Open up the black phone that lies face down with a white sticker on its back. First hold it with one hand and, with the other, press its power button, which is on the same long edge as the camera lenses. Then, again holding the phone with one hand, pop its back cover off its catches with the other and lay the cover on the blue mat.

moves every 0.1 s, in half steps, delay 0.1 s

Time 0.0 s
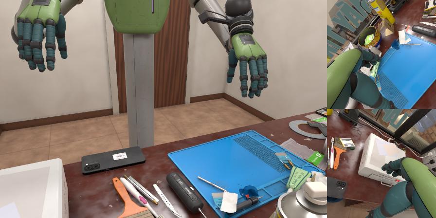C524 R441528378500600499510499401096t515488623i521606624m504606625r487607622l472604602e385524454 L553548396501600500490501600096t515512623i521394624m504394625r487393622l472396602e580537491

hold
Lm500502500
Li498500500m500519499r500511501l500502501
Li496500500m500544485r500542494l502524507
Li495500500m502556462r502564467l506554496
Lm502543456r503553448l507562468
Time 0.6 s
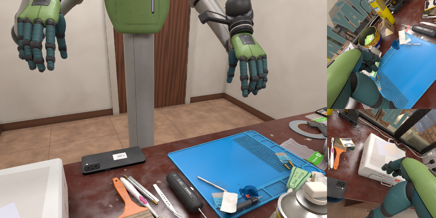C524 R441528378500600499510499401096t515488623i521606624m504606625r487607622l472604602e385524454 L553548396501600499490501600087t515512623i518395624m504426618r487421621l473409608e580537491

Li498500500m502519468r502525453l504539454
Lm501505486r501504475l502513462
Lm500501494l500499483
Lm500500495r500499497
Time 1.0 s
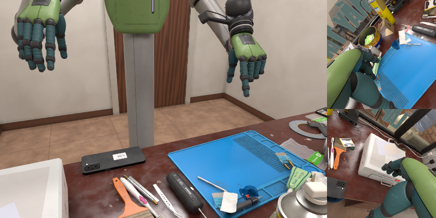C524 R441528378500600499510499401096t515488623i521606624m504606625r487607622l472604602e385524454 L553548396501600499490501600071t515512623i516395624m506457579r490460568l478461563e580537491

Rm500498500 Lr500500498
Ri498500500m500481499r500489501l500498501 Lr500500499l501500499
Ri496500500m500456485r500458494l502476507
Ri495500500m502444462r502436467l506446496
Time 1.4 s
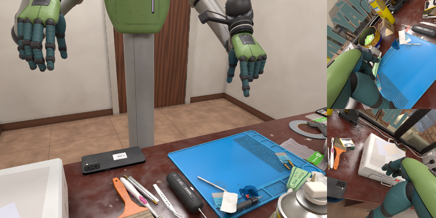C524 R441528378500600499510499401096t515488623i520606624m504595625r487600622l472603603e385524454 L553548396501600499490501600072t515512623i516395624m506456574r490460566l479461560e580537491

Rm502457456r503448447l507438468
Ri498500500m502481468r502476454l504461454
Rm501495486r501496475l502487462
Rm500499493r500500493l500501484
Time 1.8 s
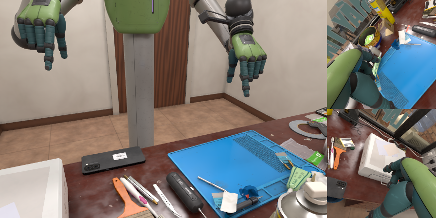C524 R441528378500600499510499401071t515488623i516604624m506544580r490540571l478538570e385524454 L553548396501600499490501600072t515512623i516395624m506456574r490460566l479461560e580537491

Ri499499500m500500495r500500496l501500495
R504506501501500497500t500505501i499496501r500500498l501500497 L491502499t500495501i499504501
R509516501502498493500 L475506496499498504500
R517530501502494487500t500505501i500494501l500500499 L451512493498494507500t500496501i500504501
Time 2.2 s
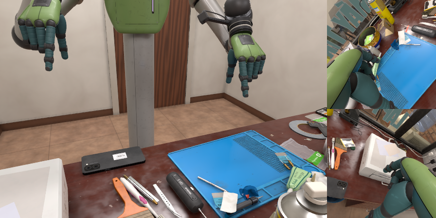C524 R442529378502600500511500401066t515492624i515602625m506544574r490540566l479539560e385525454 L551548395499600499490501599066t515508624i515398625m506456574r490460566l479461560e579538491

R526544502504492482500t500503501 L431518490497492510500t500497501i500504501
R530554502506492479500t500510502i500489502m500500498r500500499l500500499 L418522488498492511500t500489502i500511502m500500499r500500499l500500499
R532558500504492475500t500503500i500499500m501500500r500501500l501500500 L411526488498490513500t500497500i500503500m501500500r500499500
R532560500506492475500t500507501i500493501m500500499r500500499l500500499 L407526487498490513500t500492501i500508501m500500499r500500499
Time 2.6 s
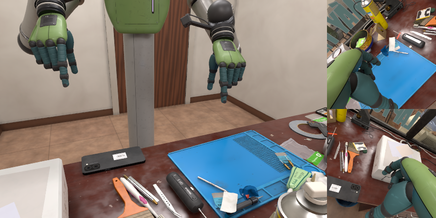C524 R448538379515599504516501401056t515498625i515594626m506544573r490540566l479539559e387530458 L536552393492600497484501599056t515502625i515405626m506456574r490460566l479461560e572542488

R530562500506492475500t500511501i501488501m500500497r500500497l500500498 L407528487498490513500t500484501i501516501m500500497r500500497l500500497
R529562499504490475500t500497499i500503499m500500501r500500501l500500501 L411530486496492514500t500503499i500497499m499500500r500500501l500500501
R527566499504490475500i500508499l500500501 L409532487496492514500m500500501r500500501l500500501
R527566497506492475500r500500502 L411534486496490514500e444514492
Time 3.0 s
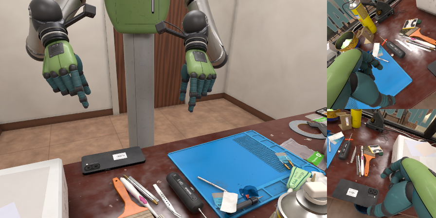C524 R456553379535593511524502403054t515500625i515593626m506544574r490540566l479539559e390538465 L513559389481598494477501597052t515499625i515407626m506456573r490460566l479461559e554548485

R524566496506492475500 L411536486498490511500t500505499e464502487
R521566495504492475500 L413538485498490511500e476494481
R519568494504492475500 L414542483496490514500e487488475
R516570492505492477500 L418548484496492514500e480492477
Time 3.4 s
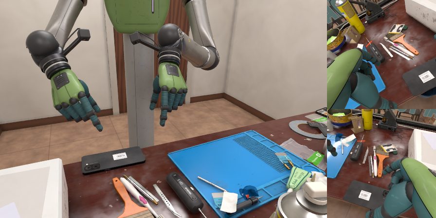C524 R461566378549586517530501405060t515496624i515598626m507544575r490540566l478539560e393542468 L496566386474596491470501595059t515504624i515403625m506456574r490460566l478461560e549548482

R514570491504494480500 L425556483498492511500e458502489
R510560492502496487500 L438556485
R506550494 L458554487
R504536494 L477544489
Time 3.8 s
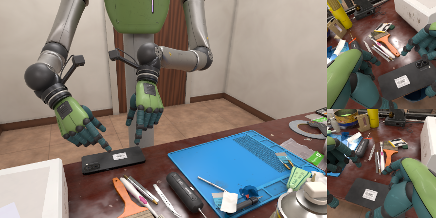C524 R464579376558579521535500406060t515496624i515598626m507544575r490540566l478539560e398544469 L481578382468594489466500594059t515504624i515403625m506456574r490460566l478461560e541547479

R503524497 L491532492
R501512497 L497518497
L500508500
R500500500
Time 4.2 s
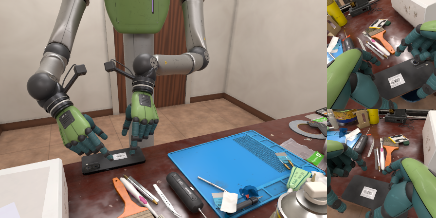C524 R464584376558579521534500406060t515496624i515598626m507544575r490540566l478539560e400544468 L479584381468594488466500594059t515504624i515403625m506456574r490460566l478461560e537548479

hold
hold
R499506496 L501506496
R495516491 L500516487
R494524489 L499526484500502500500
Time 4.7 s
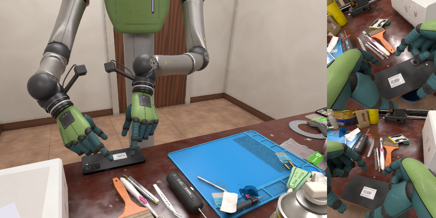C524 R464585375558579521534500406060t515496624i515598626m507544575r490540566l478539560e401544467 L479585380468594488466500594059t515504624i515403625m506456574r490460566l478461560e537548479

R497530492 L499530490
R499528498 L499530498
R500524500 L500526500
R500518500 L500520500
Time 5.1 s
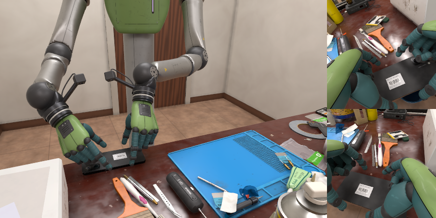C524 R463590374558579521535500406060t515496624i515598626m507544575r490540566l478539560e403544467 L479591379468594489467500594059t515504624i515403625m506456574r490460566l478461560e535547478

R500512500 L500512500
R500506500 L500506500
L500506500
hold
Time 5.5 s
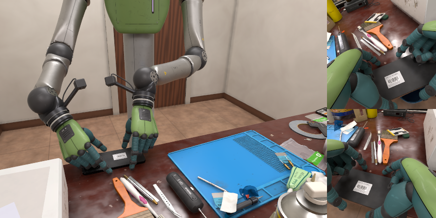C524 R463593374558579521534500406060t515496624i515598626m507544575r490540566l478539560e404544466 L479593378468594488467501594059t515504624i515403625m506456574r490460566l478461560e535548479

Li500500501
hold
R500502500
R500504500
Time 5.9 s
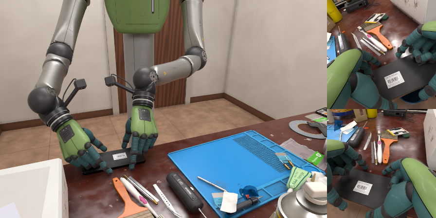C524 R463593374558579521534500406060t515496624i515598626m507544575r490540566l478539560e404544466 L479593378468594488467501594060t515504624i515402626m506456574r490460566l478461560e535548479

R500506500
R500500500 L500500500500500500500
hold
Li500500499
